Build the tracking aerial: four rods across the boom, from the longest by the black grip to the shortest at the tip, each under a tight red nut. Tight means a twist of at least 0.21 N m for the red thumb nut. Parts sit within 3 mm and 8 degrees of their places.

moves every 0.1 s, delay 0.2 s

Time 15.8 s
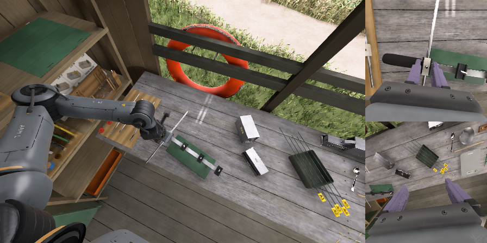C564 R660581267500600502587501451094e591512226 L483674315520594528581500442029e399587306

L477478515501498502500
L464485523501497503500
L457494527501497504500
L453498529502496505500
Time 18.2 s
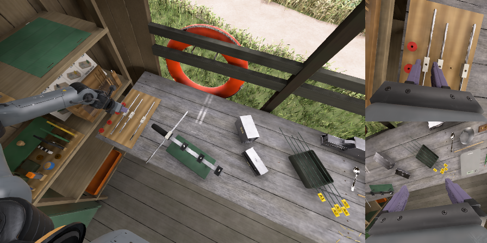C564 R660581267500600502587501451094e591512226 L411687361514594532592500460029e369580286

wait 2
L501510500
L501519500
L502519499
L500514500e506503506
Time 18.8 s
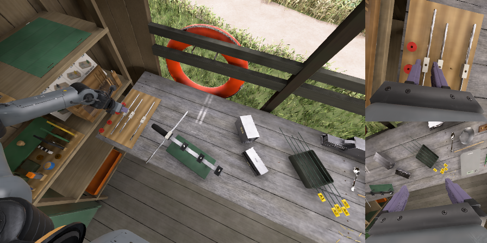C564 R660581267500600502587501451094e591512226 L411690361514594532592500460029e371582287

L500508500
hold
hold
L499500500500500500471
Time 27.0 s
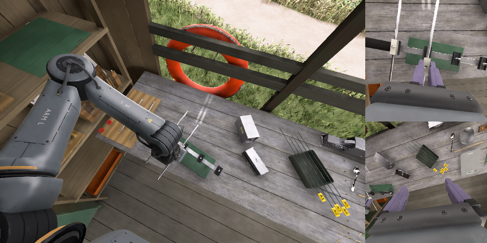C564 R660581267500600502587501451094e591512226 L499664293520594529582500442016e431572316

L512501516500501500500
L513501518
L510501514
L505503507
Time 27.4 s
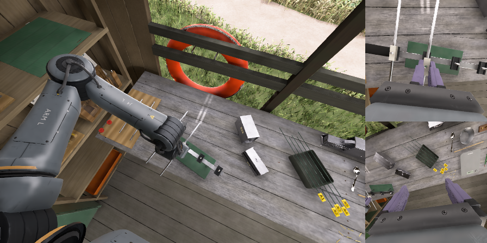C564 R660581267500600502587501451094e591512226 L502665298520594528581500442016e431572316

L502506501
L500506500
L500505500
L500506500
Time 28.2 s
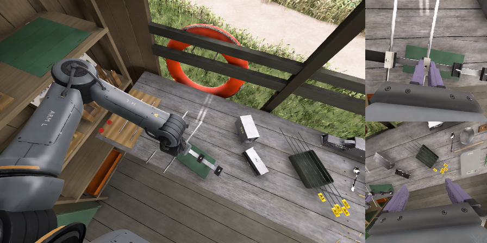C564 R660581267500600502587501451094e591512226 L504669301521594528581500442016e431575316

hold
L499505500
L499510500
L500510500
L500507499
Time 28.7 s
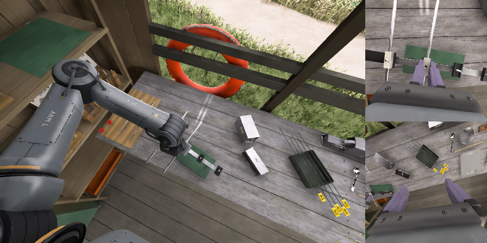C564 R660581267500600502587501451094e591512226 L504670301521594528581500442016e431576316

L500504499
hold
hold
L500500500500500500513
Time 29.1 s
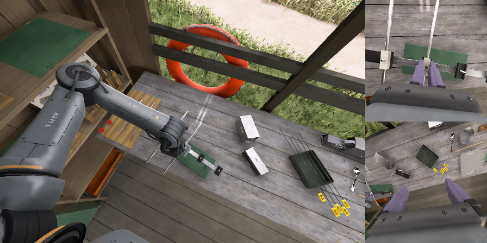C564 R660581267500600502587501451094e591512226 L504674300521594528581500442016e431578315

hold
hold
hold
hold
hold
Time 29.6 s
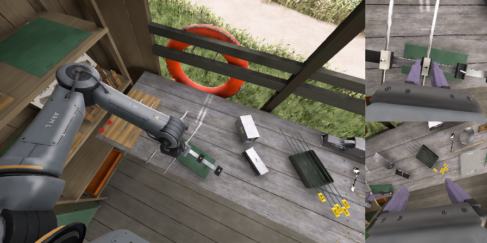C564 R660581267500600502587501451094e591512226 L504674300521594528581500442029e431578315

L500494501
L500482501
L492476506e489481501
L478479517499499500500e468480499
L465486526498497501500
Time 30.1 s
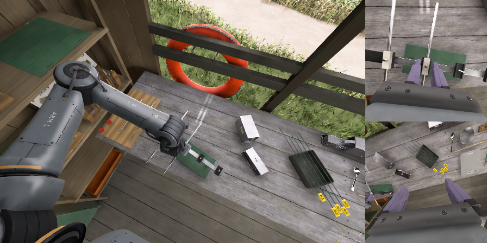C564 R660581267500600502587501451094e591512226 L503669301521594528581500442029e429574316

L458494530499497502500
L457498533500497502500
L456500534501496503500
L456500534502495504500
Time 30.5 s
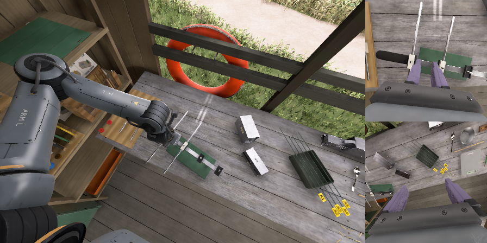C564 R660581267500600502587501451094e591512226 L488663312518594528583500445029e407570312

L456500533502495504500e466495485
L456500534502495503500e467495483
L456500534502496503500e469497483
L456500533501496502500
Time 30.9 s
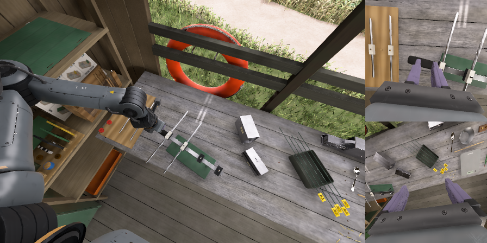C564 R660581267500600502587501451094e591512226 L471664325512594531586505450029e395569307

L457499534501496501500
L459506532501496500500
L464517528500496498500
L475531519500497496500
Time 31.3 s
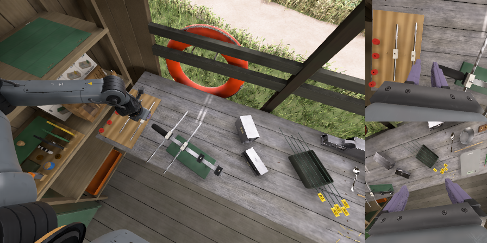C564 R660581267500600502587501451094e591512226 L449664342507594533590509456029e379569296

L489543509500498495500
L499545501499499495500e508514505
L502536499499500496500e508509506
L502522499
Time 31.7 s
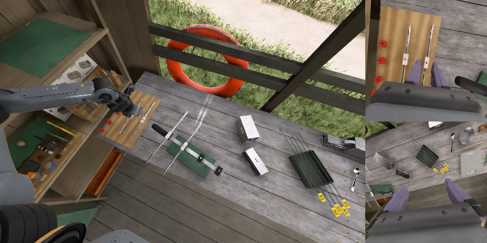C564 R660581267500600502587501451094e591512226 L440679349511594532592503460029e378574295

L501510499
hold
hold
hold
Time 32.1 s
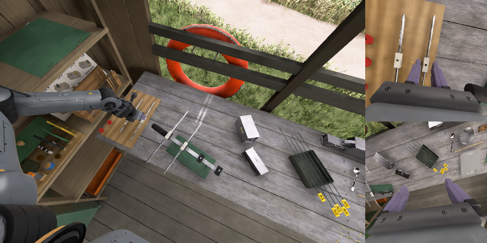C564 R660581267500600502587501451094e591512226 L440687349513594532592500460029e380576297

L500500499
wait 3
L500510500500499500500
L500519499
L501520498
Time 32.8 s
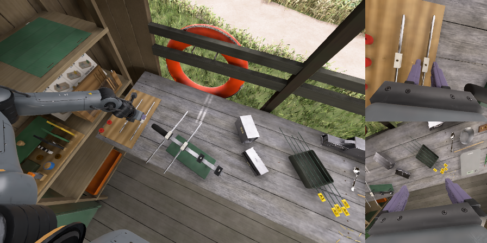C564 R660581267500600502587501451094e591512226 L440687349514594532592500460029e379576296

L501515499
L500508500
hold
hold
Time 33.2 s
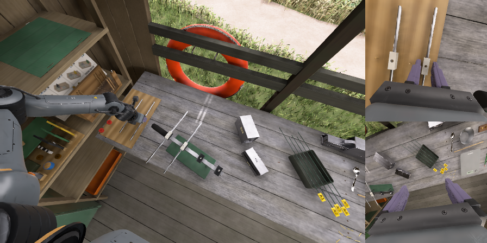C564 R660581267500600502587501451094e591512226 L441695348513594532592501461029e382580298

L500500500500500499471
hold
hold
hold
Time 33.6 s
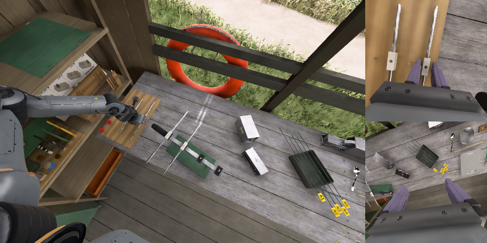C564 R660581267500600502587501451094e591512226 L441695348514594532592500461029e382580298

hold
hold
hold
hold
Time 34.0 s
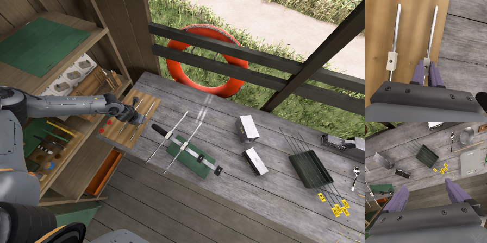C564 R660581267500600502587501451094e591512226 L441695348514594532592500461015e382580298

L500490500
L500478500
L500467501
L501460500
L504454496
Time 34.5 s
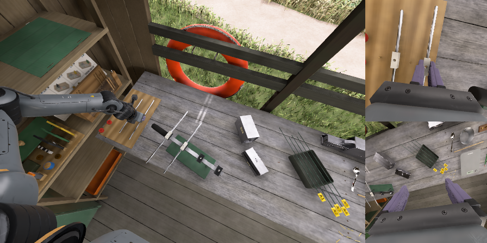C564 R660581267500600502587501451094e591512226 L441689348514594532592500461015e380578297

L511452490499501501500
L521459481499502501500e500485501
L531470473500502500500
L538484468500503500500
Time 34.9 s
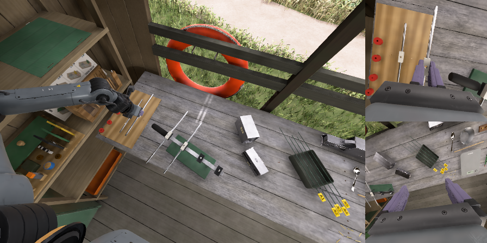C564 R660581267500600502587501451094e591512226 L446667344514594532591500459015e375570293

L540495464499504500500
L542499464500504500500
L541500464500504500500e533498524
L541500463500504500500
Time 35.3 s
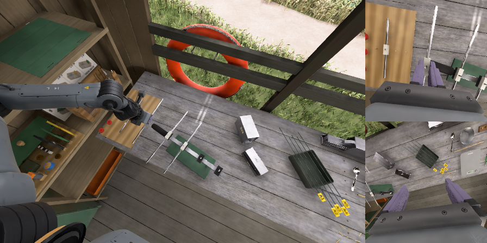C564 R660581267500600502587501451094e591512226 L460663331516594531590500455015e380569298

L541500463500504500500
L541500463499504500500
L541500464499504500500
L541500464500504500500e560500517
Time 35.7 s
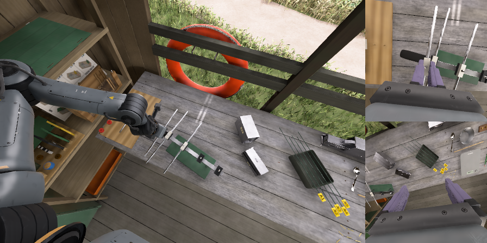C564 R660581267500600502587501451094e591512226 L479663315518594530587500450015e397569308

L541500464500504500500
L541500464500503500500e569494507
L541500463500503500500e573489501
L541500464500503500500e574486495
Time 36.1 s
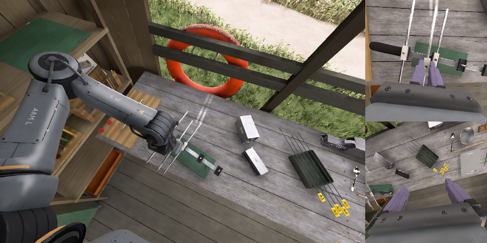C564 R660581267500600502587501451094e591512226 L499663296520594529583500445015e431569316

L538501465e570487488
L532503471500501500500e557490485
L523505478e543490485
L512503489e523494491
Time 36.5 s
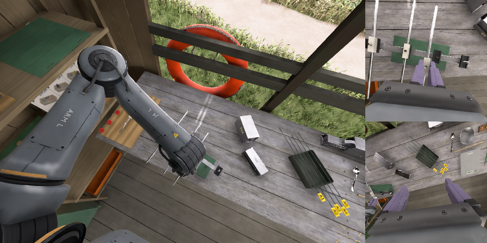C564 R660581267500600502587501451094e591512226 L516664282520594528582500442015e461564311

Le507497497
hold
hold
hold
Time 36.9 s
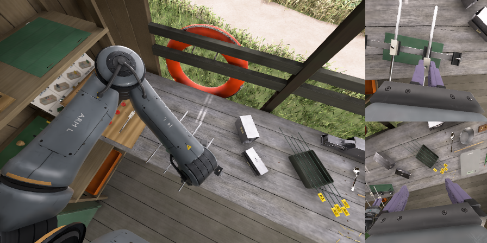C564 R660581267500600502587501451094e591512226 L519664279520594528582500442015e467562309

hold
L500500500
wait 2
L506500508
L512501516
L513501517
L510501513
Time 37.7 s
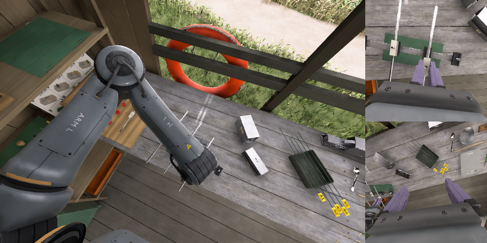C564 R660581267500600502587501451094e591512226 L521665281520594528582500442015e465562310

L505503507
L502506503
L500507500
L499506499
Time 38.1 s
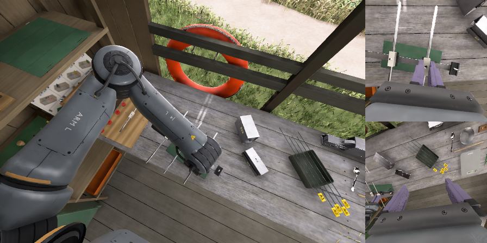C564 R660581267500600502587501451094e591512226 L524666286520594528582500442015e465563310

L500506500
L500507500
hold
hold
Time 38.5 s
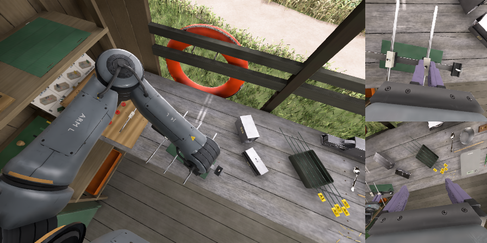C564 R660581267500600502587501451094e591512226 L524668286520594528582500442015e465565310

L500500500
hold
L500501500
L500505500
L500510500
L500510500
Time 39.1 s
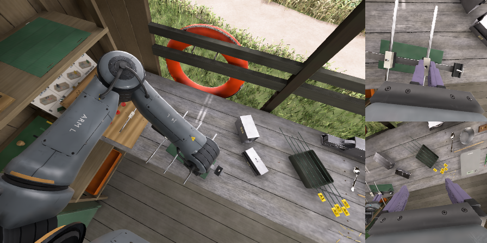C564 R660581267500600502587501451094e591512226 L524670286520594528582500442015e465566310

L500507500
hold
L500501500
hold
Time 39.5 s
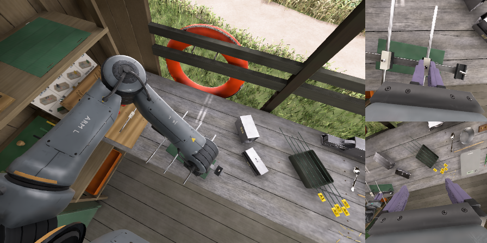C564 R660581267500600502587501451094e591512226 L524674286520594528582500442015e466568310

hold
L500500500500500500514
hold
hold
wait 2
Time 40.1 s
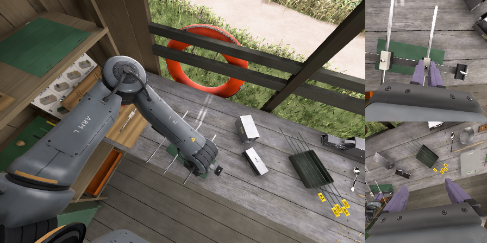C564 R660581267500600502587501451094e591512226 L524674286520594528582500442027e465569310

hold
L500494500
L500484500
L493478505499500500500
L480478514498499499500
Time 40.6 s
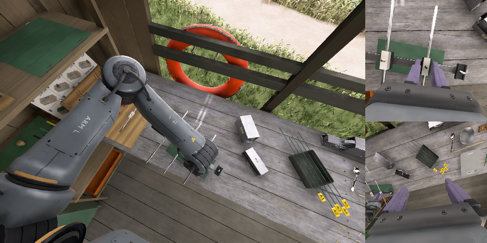C564 R660581267500600502587501451094e591512226 L524673286520594528582500442029e465568310

L468483522498499498500e452483513
L461492526498499499500e446488511
L459499528
L458501529499498501500
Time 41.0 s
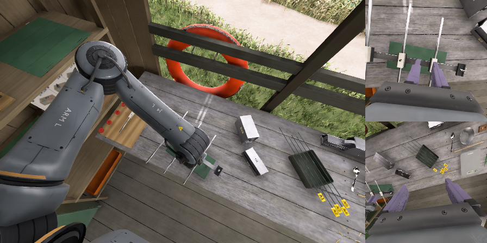C564 R660581267500600502587501451094e591512226 L514664293522594526582497443029e446560315

L457500530500497501500
L457500530500497502500
L456500529501497503500
L457500530502497503500e449505489
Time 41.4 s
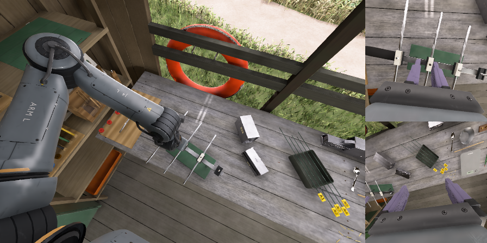C564 R660581267500600502587501451094e591512226 L495664306520594526584497446029e421559315

L457500530502497503500
L456500530502497504500
L457500530502497504500e459508483
L457500530502496504500e461510481
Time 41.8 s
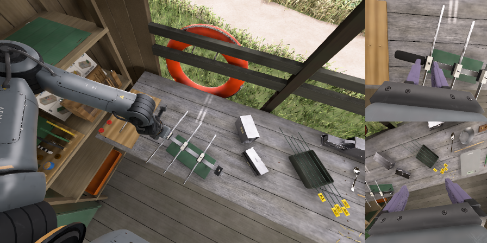C564 R660581267500600502587501451094e592512226 L478663317515595529586501449029e405560311

L456500530502496503500e464507480
L457500530502497502500e468502480
L457500530501497502500
L458500530501497501500
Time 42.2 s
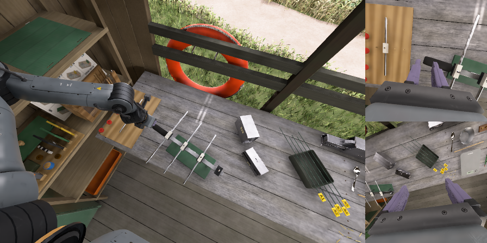C564 R660581267500600502587501451094e591512226 L457663332508594532589508454029e384564300

L459502529501498500500e473512478
L458505529501498499500e476511479
L459512527501498498500
L463519527500498497500
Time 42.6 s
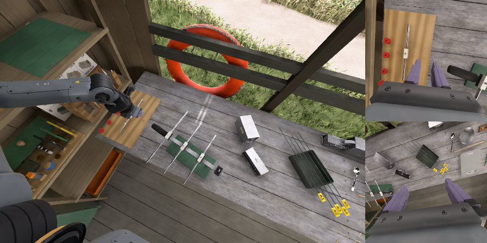C564 R660581267500600502587501451094e591512226 L440664344506594533590509457029e375566293

L470530521500499496500
L481539514500500495500
L490540507500500495500
L497533503500499496500
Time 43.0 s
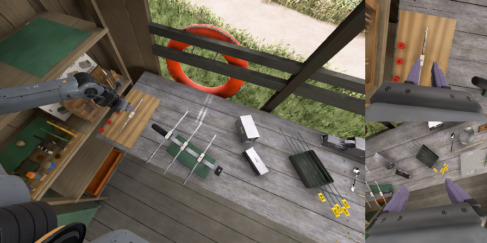C564 R660581267500600502587501451094e591512226 L423675356510594533591505460029e371571289

L500521500
L502509499500500499500
hold
hold
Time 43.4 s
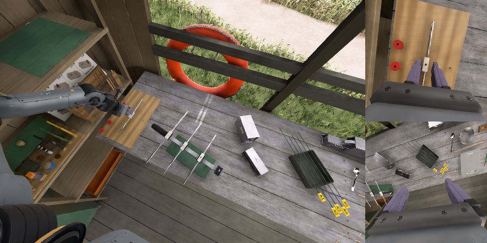C564 R660581267500600502587501451094e591512226 L421687357514593533592500460029e373574291

hold
L500500500
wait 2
L500510500
L500519500
L500520499
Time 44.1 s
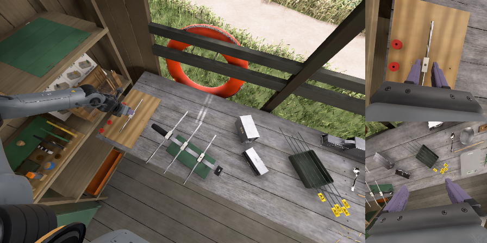C564 R660581267500600502587501451094e591512226 L421688357514593533592500460029e374575291

L500514500
L500508500
hold
hold
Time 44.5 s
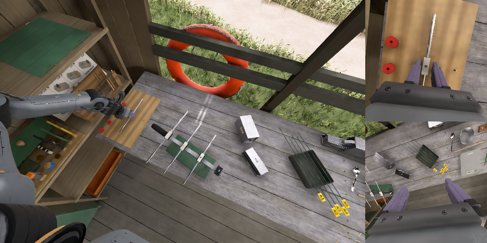C564 R660581267500600502587501451094e591512226 L421695357514593533592500460029e376578293

L499499500500500500470
hold
L500500500
hold
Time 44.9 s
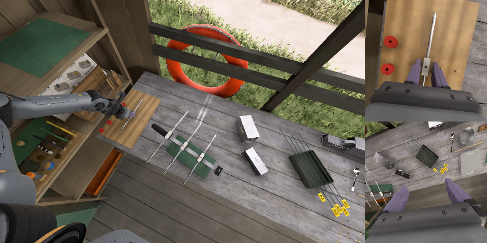C564 R660581267500600502587501451094e591512226 L421695357514593533592500460029e376578293

hold
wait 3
L500491500
L500480500
L501468500
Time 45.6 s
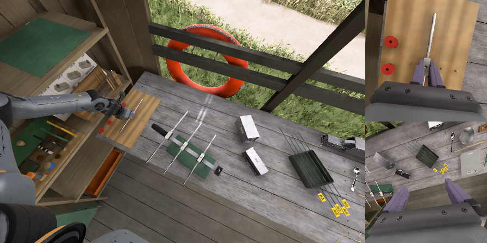C564 R660581267500600502587501451094e591512226 L421695357514593533592500460015e375577293

L504460497
L510456492500501500500
L517456487
L526462481500501500500
